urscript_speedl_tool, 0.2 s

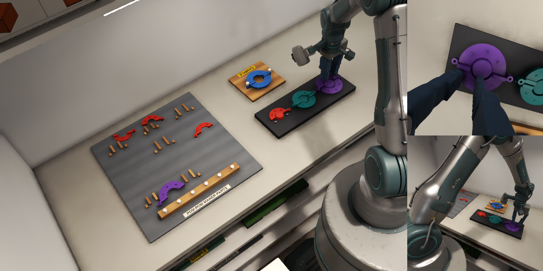R 329 1029 1038, 1 100 1, -83 2 -56, 25. Base. Camera 1074, -9 78 61, 99 11 0

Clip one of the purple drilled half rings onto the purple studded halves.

speedl(in_tool([0.001, 0.000, -0.011, 0.00, 0.00, 0.00]), a=5)
rq_move(184)
set_base([0.000, 0.000, 0.00])
